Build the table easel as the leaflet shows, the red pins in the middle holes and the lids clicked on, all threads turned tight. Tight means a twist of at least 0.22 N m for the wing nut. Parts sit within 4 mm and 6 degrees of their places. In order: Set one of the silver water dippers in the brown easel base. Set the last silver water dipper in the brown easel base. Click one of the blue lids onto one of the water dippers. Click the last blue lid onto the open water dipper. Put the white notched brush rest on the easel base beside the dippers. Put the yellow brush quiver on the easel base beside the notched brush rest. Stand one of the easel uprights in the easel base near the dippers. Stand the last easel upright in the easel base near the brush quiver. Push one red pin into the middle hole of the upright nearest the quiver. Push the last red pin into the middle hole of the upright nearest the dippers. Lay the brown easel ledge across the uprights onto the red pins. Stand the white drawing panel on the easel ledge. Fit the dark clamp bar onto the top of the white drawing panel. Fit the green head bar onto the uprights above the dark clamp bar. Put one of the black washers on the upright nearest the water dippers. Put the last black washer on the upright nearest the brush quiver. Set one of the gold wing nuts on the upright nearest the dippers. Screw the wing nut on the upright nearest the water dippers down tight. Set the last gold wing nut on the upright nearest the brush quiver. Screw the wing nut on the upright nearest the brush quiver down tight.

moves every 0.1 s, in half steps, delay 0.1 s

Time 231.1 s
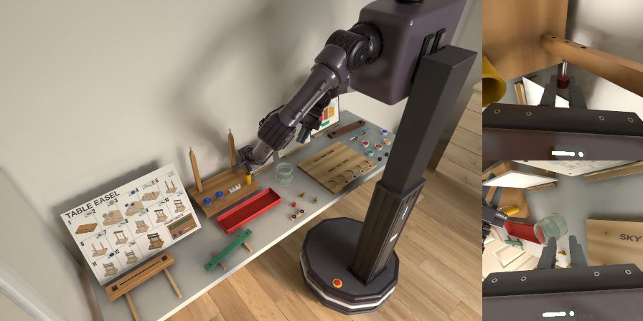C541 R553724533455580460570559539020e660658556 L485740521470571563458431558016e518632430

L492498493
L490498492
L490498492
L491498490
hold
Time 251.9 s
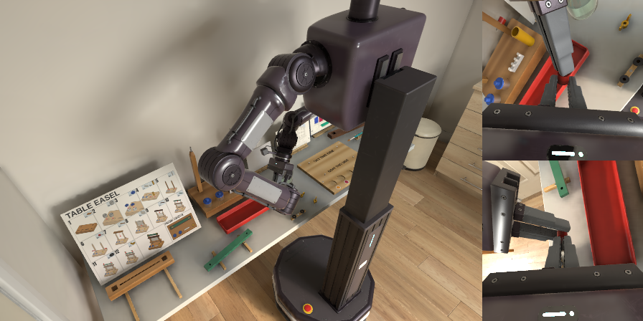C541 R518726457472579445452538579004e601653531 L514731455485576564583544467016e481624385

L503500499
hold
hold
hold
R504496501
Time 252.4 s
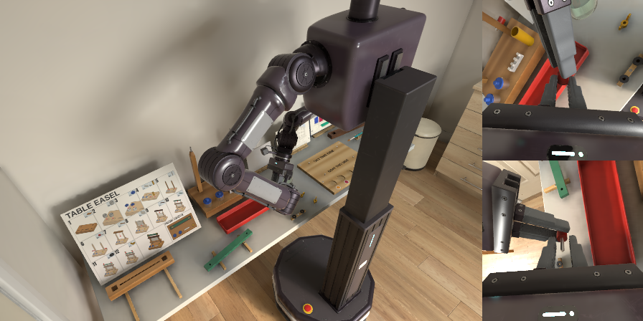C541 R517726457472578445451538579020e601653531 L514731454485576564583544467016e481624385

R509482511
R515466524
R518460527
R517464525
R509476516
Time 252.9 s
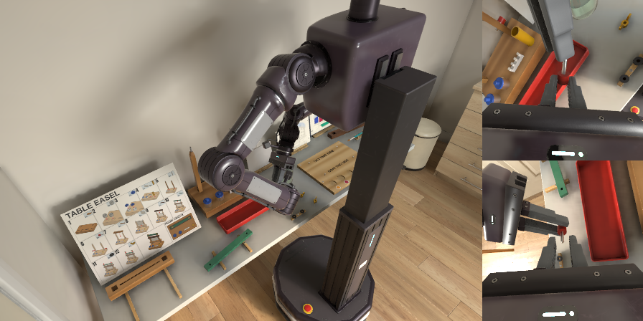C541 R520719462471578445452538579020e605651537 L514731454485576564583544467016e481624385

hold
hold
hold
L458496498496504511500
L414492498492506523500
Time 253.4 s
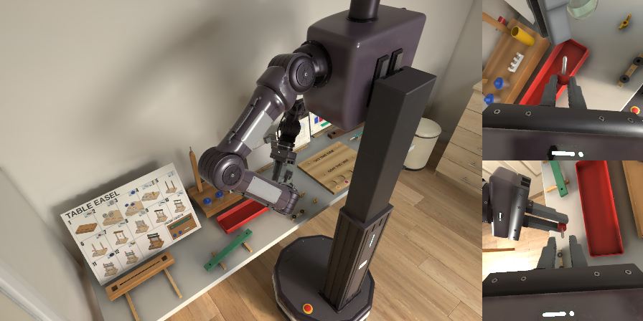C541 R521717464472578445451538579020e606650538 L514731454485576564583544467016e481624385

L398492496491506526500
L398492495491506526500
L398492495491506526500
L400492495491506526500
L402490496491506526500
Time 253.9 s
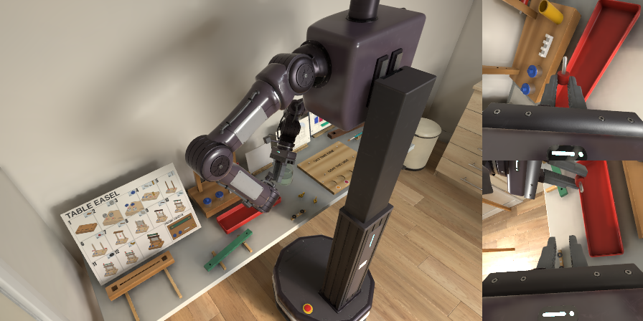C541 R520717464472578445451538579020e606650538 L487729454471575559569559458016e474615386

L402490496489506526500
L400492495487504525500
L400492495487504525500
L401492498487504525500
L405496505488504523500
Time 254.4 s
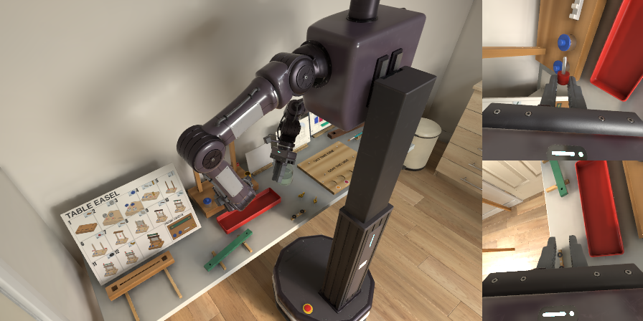C541 R521717464472578445451538579020e606650538 L456727453455572552549569447016e470609388

L418510529493504514500
L431524552496502505500
L440532564
L445534568e500552536
L447534568e502554543
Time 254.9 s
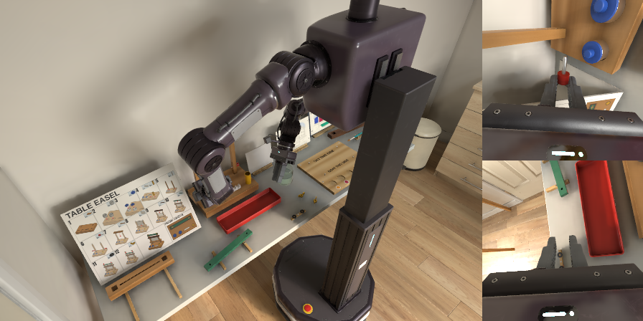C541 R521717464472578445451538579020e606650538 L435733465449570550541571442016e470619394

L451530563e504552544
L465522545e505538535
L480512527499500502500e502524524
L492502512
L501498503
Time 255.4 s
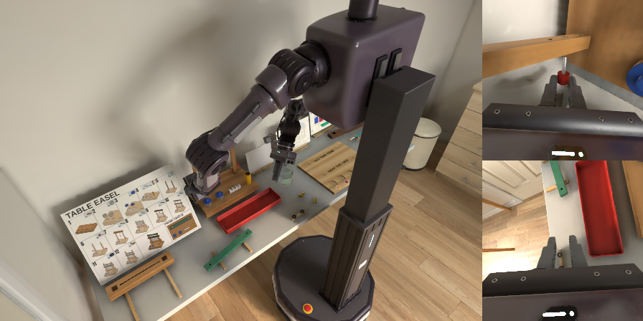C541 R521717464472578445451538579020e606650538 L424740478449570550541571442016e471628402

hold
hold
hold
L504498501
L508498503
L511498504
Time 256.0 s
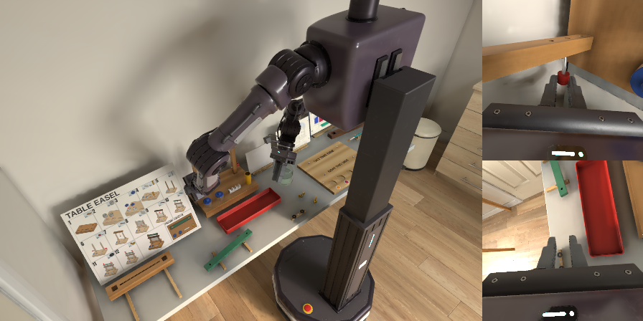C541 R521717464472578445451538579020e606650538 L424740478449570550541571442016e471628402

L513498505
L513498506
L513498506
L513500506501500498500
hold
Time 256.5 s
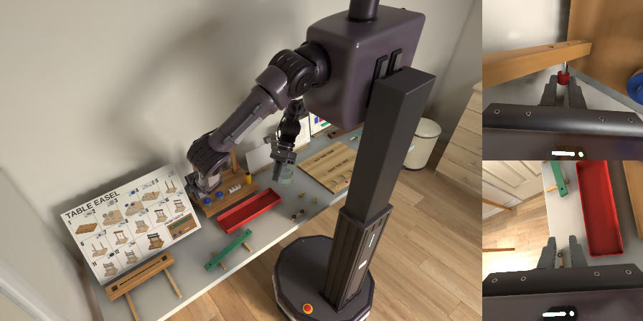C541 R521717463472578445451538579020e606650538 L426740479449570549541571442016e471628402

hold
hold
L509498503500500500508
L514498507
L516498510
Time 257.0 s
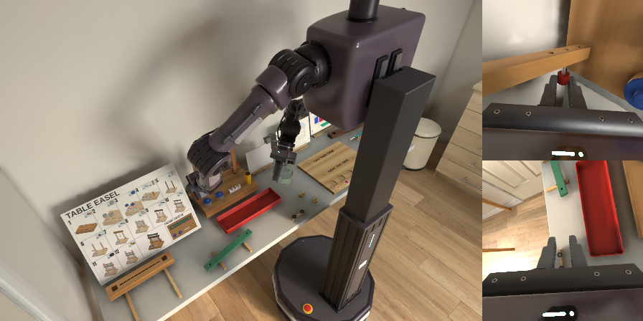C541 R521717464472578445451538579020e606650538 L428740480449570550542571443016e472629402

L518498510
L519498513
L518498510500500500508
L516498510
hold
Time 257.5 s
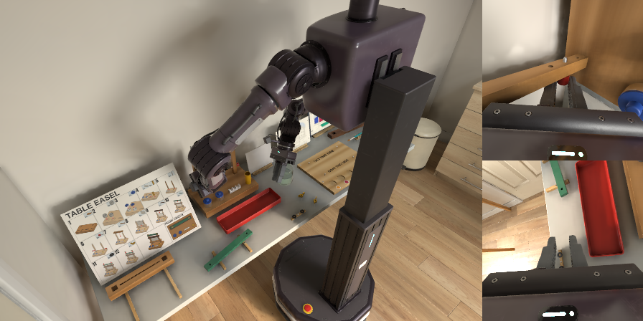C541 R521717464472578445451538579020e606650538 L431740482449570549541571443017e472630403

hold
L506500502501502498511
hold
hold
hold
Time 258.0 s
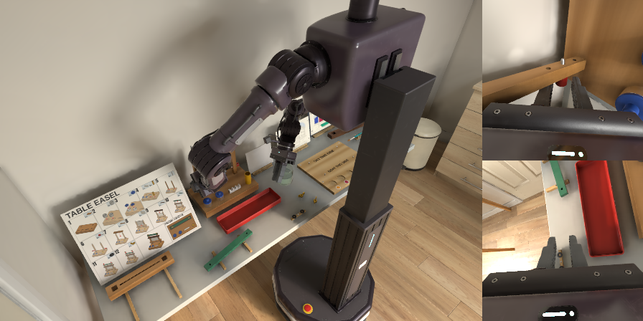C541 R521717464472578445451538579020e606650538 L431740483449571550542570442028e472630403

L506488496501500503500
L512476485
L519468477
L520466473
L519468470
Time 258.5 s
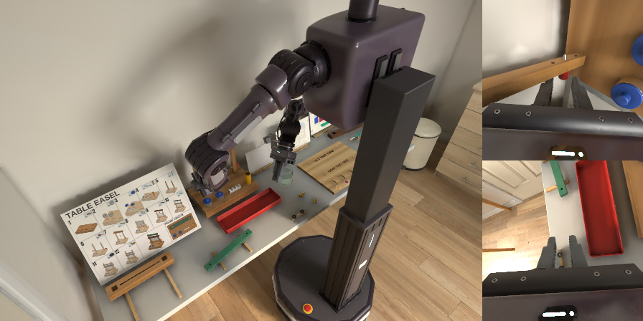C541 R521717464472578445451538579020e606650538 L434735478449570550541571443028e471624398

L516468472
L513476479
L507488492
hold
hold
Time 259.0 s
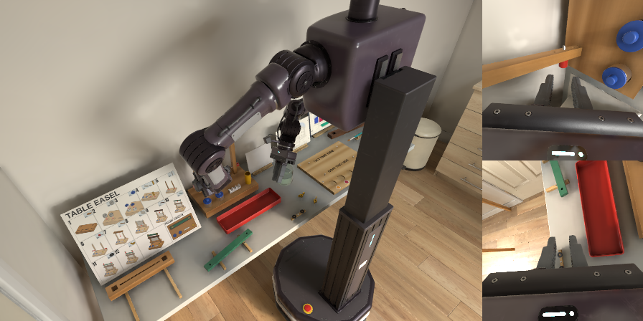C541 R521717464472578445451538579020e606650538 L437730474449570550541571443028e470619395

hold
L522484472489500490532
L545470444477502480500
L551464433476502477500
L552464435477502475500
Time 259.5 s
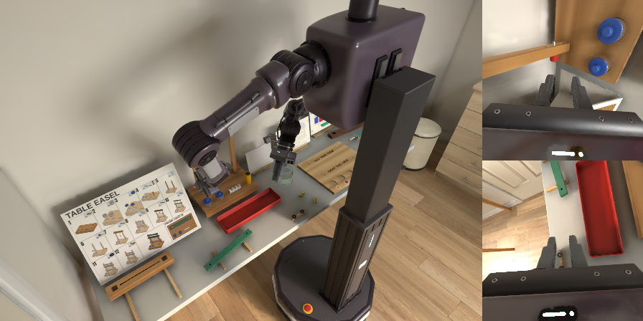C541 R521717464472578445451538579020e606650538 L444725464458581541548558434036e467606391

L552464435475502474500
L547466438476502477500
L530478462486500487500
L513492487
L505498498499500497500
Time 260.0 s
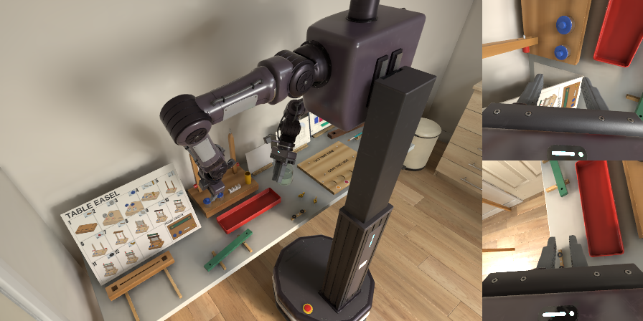C541 R521717464472578445451538579020e606650538 L453719453472592527555539426060e465591390

hold
hold
hold
B500504500
B500512500
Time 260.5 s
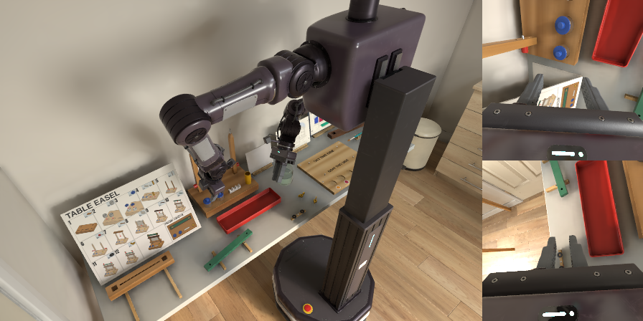C541 R521717464472578445451538579020e606650538 L453719452473592527555538426060e465591390

B500521500
B500529500
B500537500
B500543500
L499500497 B500547500
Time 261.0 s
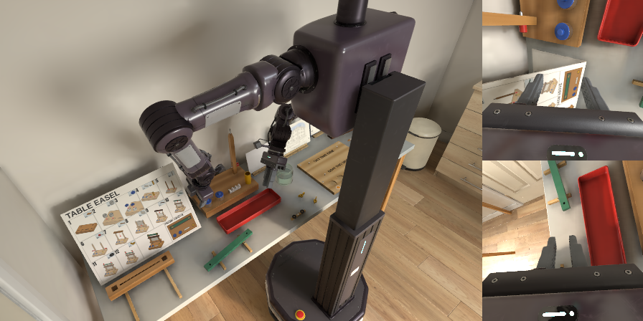C541 R506717453472578445451538579020e591650527 L439719442473592527555538426060e451591380

B500550499
B500552499
B500552500
B500551500
B500548500
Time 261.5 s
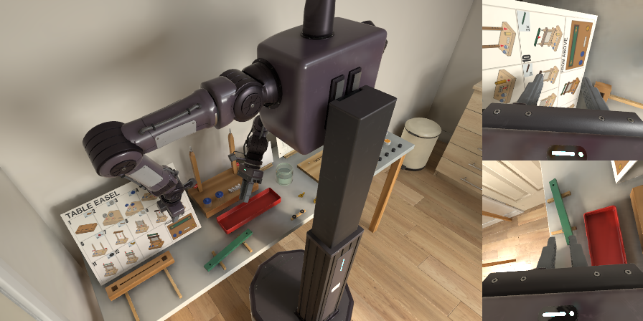C541 R485717438472578445452538579020e573650514 L417719427473592527555538426060e432591366

B500545500
B500540500
B500534499
B500526500
B500518500
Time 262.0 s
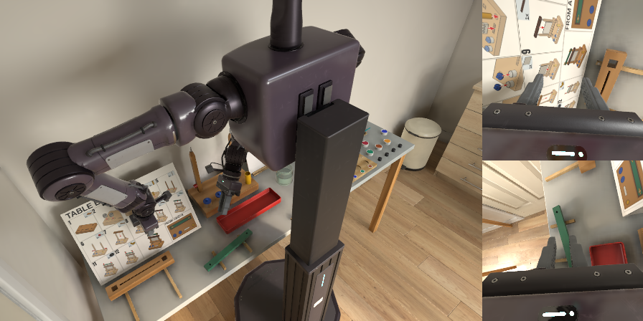C541 R467717425472579445452538579020e554650500 L399719414473592527555538426060e413591353

B500510500
hold
hold
hold
hold
